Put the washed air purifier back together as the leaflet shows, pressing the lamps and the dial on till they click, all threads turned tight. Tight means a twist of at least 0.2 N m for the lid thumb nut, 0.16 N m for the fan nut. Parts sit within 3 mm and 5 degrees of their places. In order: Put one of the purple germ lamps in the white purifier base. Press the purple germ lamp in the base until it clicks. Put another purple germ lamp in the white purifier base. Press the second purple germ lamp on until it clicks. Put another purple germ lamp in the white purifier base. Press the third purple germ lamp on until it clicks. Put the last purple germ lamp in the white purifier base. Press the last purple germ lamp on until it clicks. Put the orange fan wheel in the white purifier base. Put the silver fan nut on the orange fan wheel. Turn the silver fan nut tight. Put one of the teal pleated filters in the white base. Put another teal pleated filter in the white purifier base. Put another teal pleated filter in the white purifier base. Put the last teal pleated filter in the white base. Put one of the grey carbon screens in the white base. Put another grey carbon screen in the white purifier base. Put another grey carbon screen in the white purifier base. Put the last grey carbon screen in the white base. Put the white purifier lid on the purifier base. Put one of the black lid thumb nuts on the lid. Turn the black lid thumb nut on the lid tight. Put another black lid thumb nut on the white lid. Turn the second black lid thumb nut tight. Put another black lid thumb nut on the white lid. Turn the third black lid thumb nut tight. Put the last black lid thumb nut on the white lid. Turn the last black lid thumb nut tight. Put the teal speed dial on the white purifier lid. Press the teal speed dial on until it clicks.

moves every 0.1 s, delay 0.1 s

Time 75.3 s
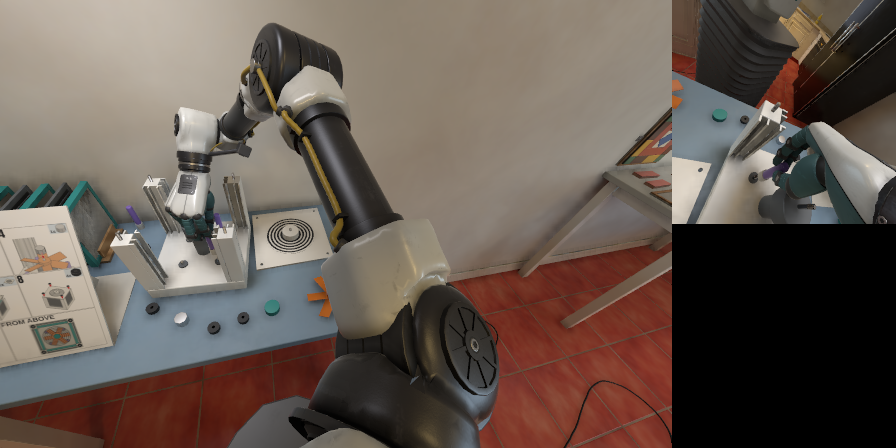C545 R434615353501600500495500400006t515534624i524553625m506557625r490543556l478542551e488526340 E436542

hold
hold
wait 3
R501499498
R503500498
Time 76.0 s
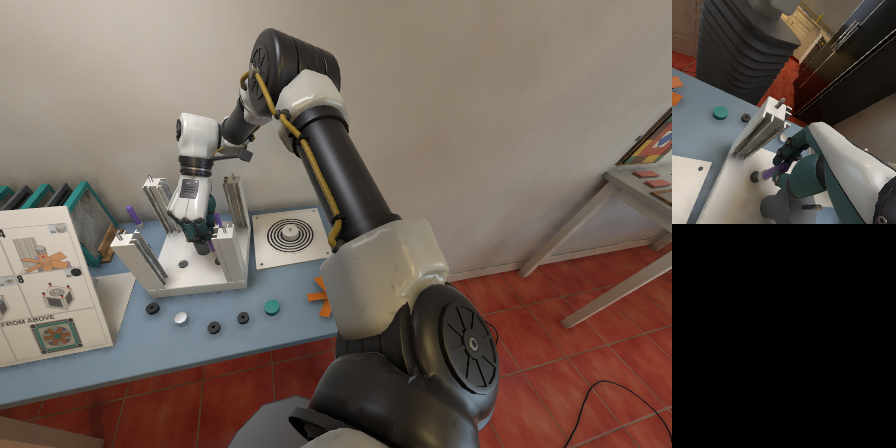C545 R434616353500600500495500400006t515534624i524553625m506557625r490543556l478542551e487527340 E436542

R503502498
R503502499
R502503499
R501503498
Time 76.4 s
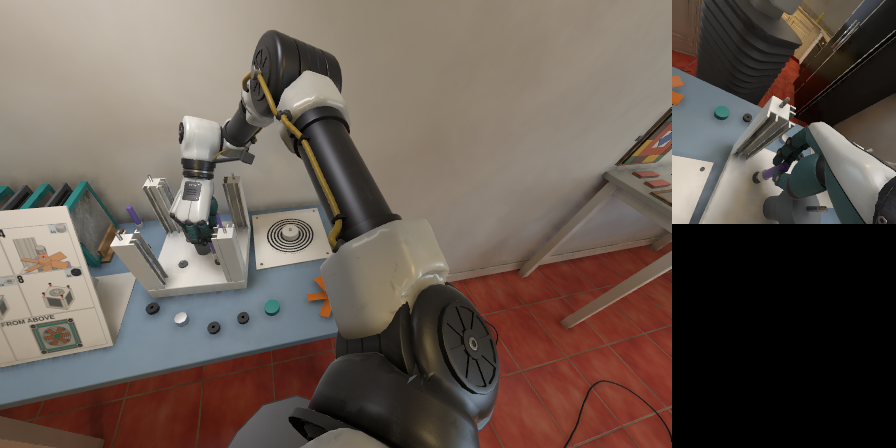C545 R435618353500600500495500400006t515534624i524553625m506557625r490543556l478542551e488527341 E436542

R500503498
R500503498
R501503499
R501503499
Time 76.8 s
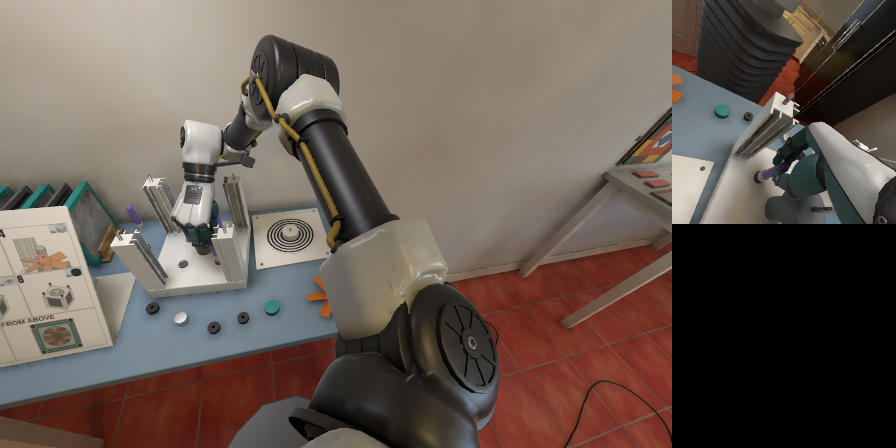C545 R435620352500600500495500400006t515534624i524553625m506557625r490543556l478542551e487529341 E436542

R501503499
R500503499
R500503499
R501498498
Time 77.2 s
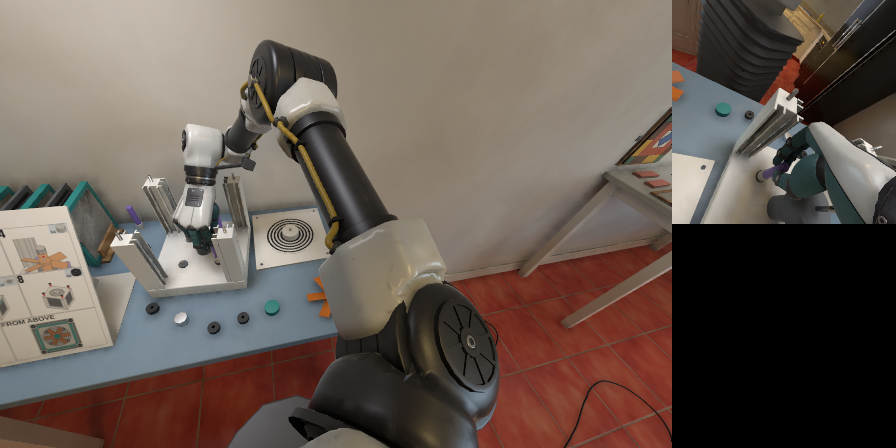C545 R435622353500600500495500400006t515534624i524553625m506557625r490543556l478542551e486530341 E436542

hold
hold
hold
hold
hold
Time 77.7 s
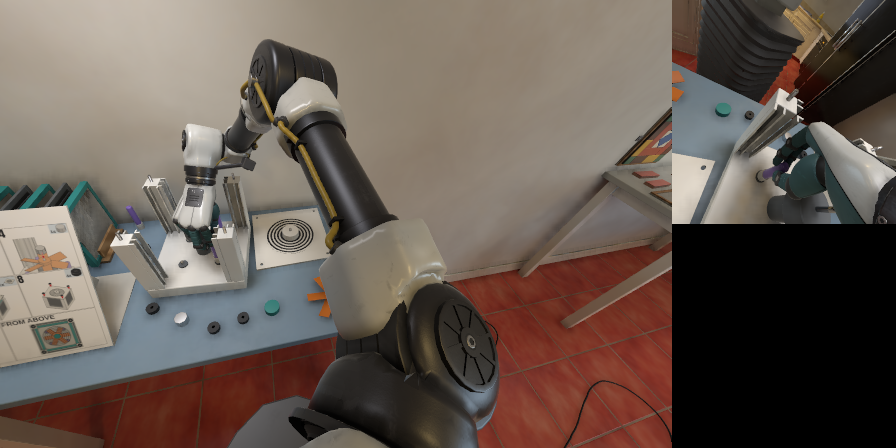C545 R435622353500600500495500400006t515534624i524553625m506557625r490543556l478542551e487530341 E436542

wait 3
Rt500506498i499497499m500497499
Rt499500500i500499500m500499500
Rt500498500i500502500m500502500
Rt500496500i500504500m500504500
Rt500493500i501512500m500508500r500499502l500499501
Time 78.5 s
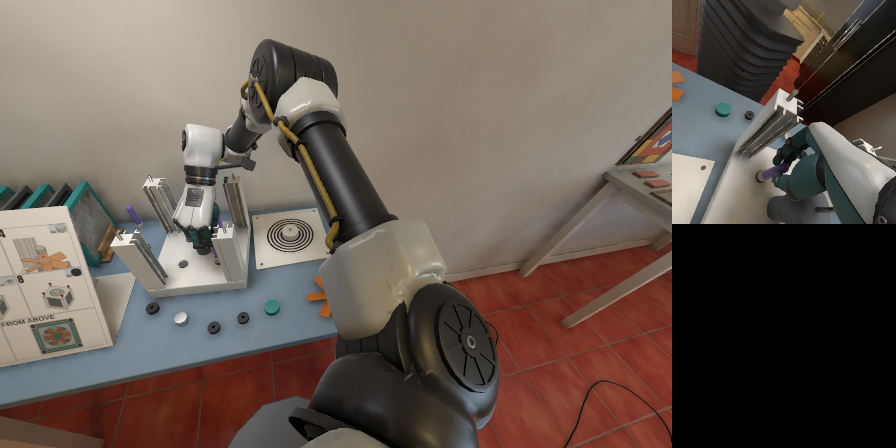C545 R435622353500600500495500400009t515532625i524554625m506559625r490543556l478542551e487530341 E436542

Ri500512500m500507500r500498506l501497503
Rt500498500i499508500m500504500r500499505l501498505
Rt500501500i499502500r500499503
Rr500500502l500500502
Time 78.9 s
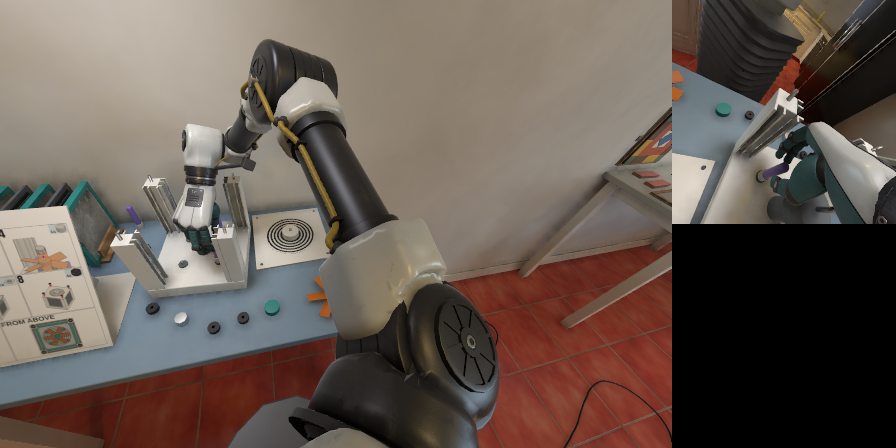C545 R435622353500600500495500400024t515527624i524566625m506566625r490541561l479539555e487530341 E436542

Rr500500502l500500503
R501495499r500500502
R501490499r500500502l500500503
R500487499r500500502
R499486498r500500502
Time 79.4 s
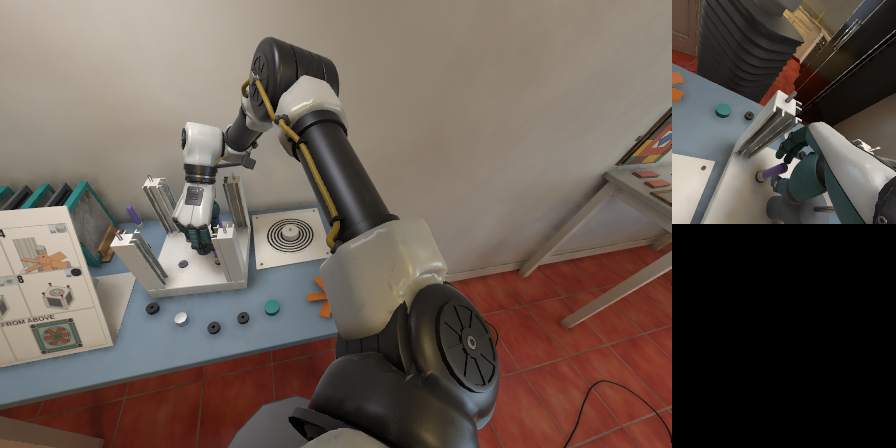C545 R436620353500600500495500400023t515528625i524565625m506566625r490541564l479539558e487529341 E436542

R499489498
R500494498
hold
hold
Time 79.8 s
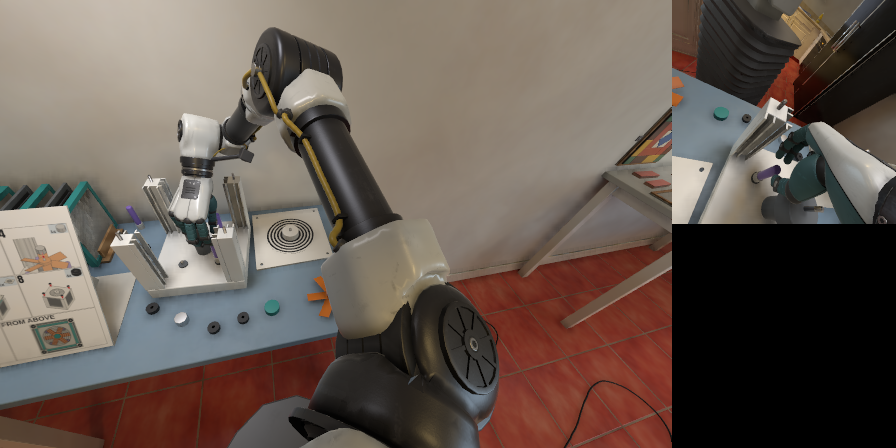C545 R435617353500600500495500400023t515528625i524565625m506566625r490541565l478539559e488527341 E436542

hold
Rt501508500i497493500m498492500
Rt501511500i497487499m498486498
Rm499488498
hold
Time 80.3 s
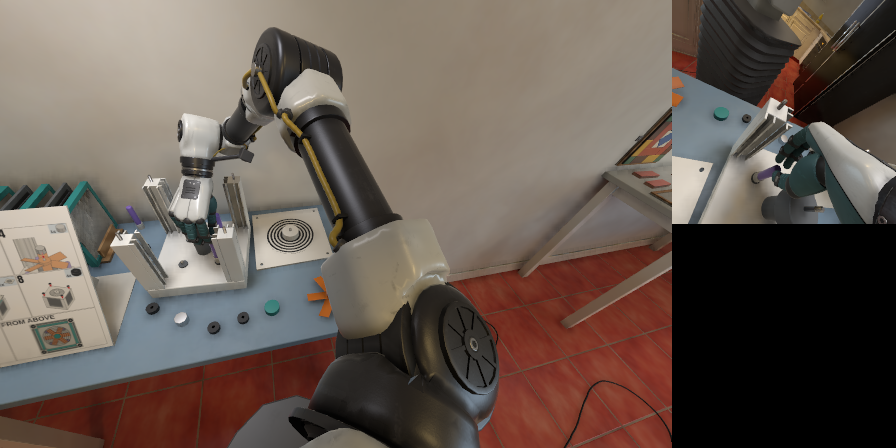C545 R435617353500600500495500400005t516536625i521556625m504556624r490541565l478539559e488527341 E436542

hold
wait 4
R501499499
R501501499
R501503499
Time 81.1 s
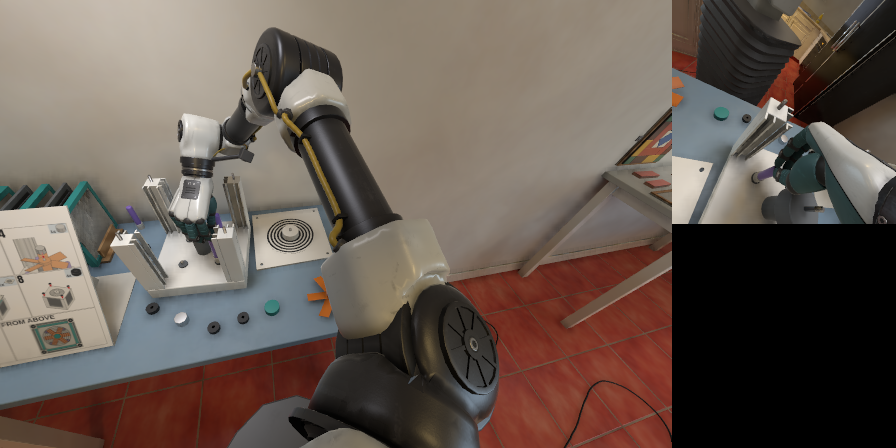C545 R435617353500600500495500400000t516539625i521552624m504552623r490541565l478539559e488527341 E436542

R500503498t500501500
R500505498i500499499
R501507499t499503499i500498499
R501509499i500497499m499500502
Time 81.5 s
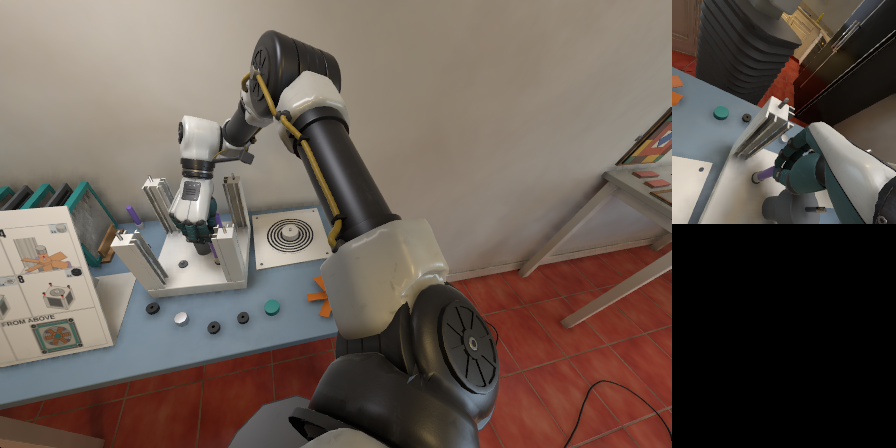C545 R435618353500600500495500400000t516538625i521553624m504552623r490541565l478539559e487528341 E436542

R501510499t498505498m499501502
R501512499t498506498i500496499
R501513498t498507498i499494498
R501515498500500499500
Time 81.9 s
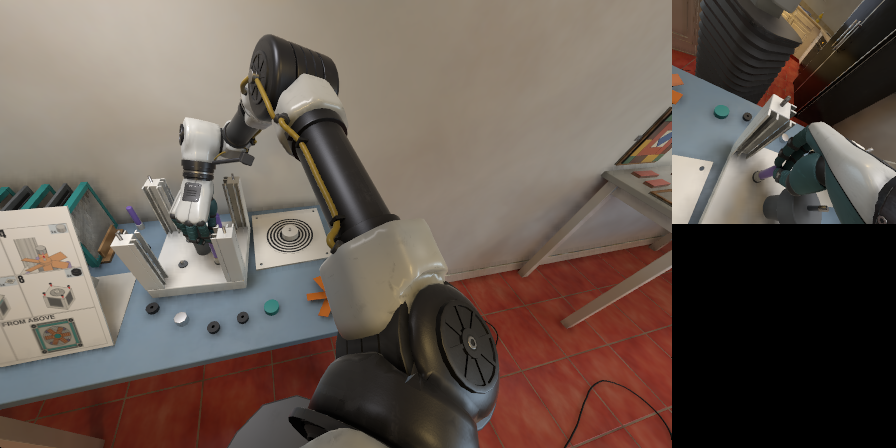C545 R434619353499600500495500400000t516538624i521553625m503553625r490541565l478539559e486529342 E436542

R501517498
R499499500500500500500t498503500i500498499m502498497
R499499499t498504500i500497499m502497496
Rt498506499i500496498m502495494
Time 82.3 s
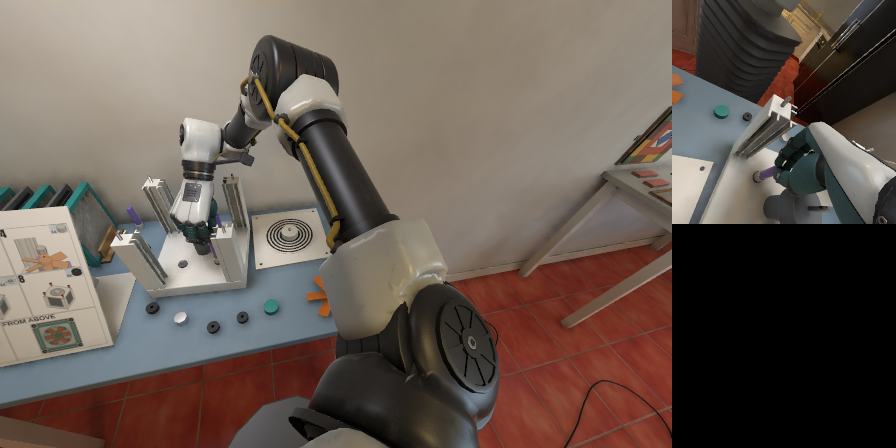C545 R434618354499600500494500400001t515538625i521553625m504554625r490541565l478539559e486528342 E436542

Rt498507499i499495498m501493494
Rt498509498i498493498m500491495
Rt498510496i498492497m499497500
R500500498500500499500t499507498i499494498m500501502
